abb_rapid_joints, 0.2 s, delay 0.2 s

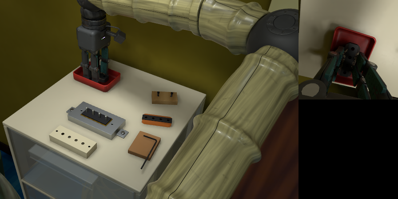R joints 119 14 76 99 -63 -80 -10, 646 148 910, 0 0 -100, -100 1 0, 30. Torso joints 417. Camera 15 -325 1446, 71 33 -63, 47 -88 7
MoveAbsJ [118.8,14.1,76.3,98.9,-63.0,-80.4,-10.3], vmax, fine, tool0;
g_MoveTo 29.7;
Set_torso [417.2];

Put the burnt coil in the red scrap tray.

MoveAbsJ [118.6,14.0,76.1,98.9,-63.1,-80.2,-10.3], vmax, fine, tool0;
g_MoveTo 0.0;
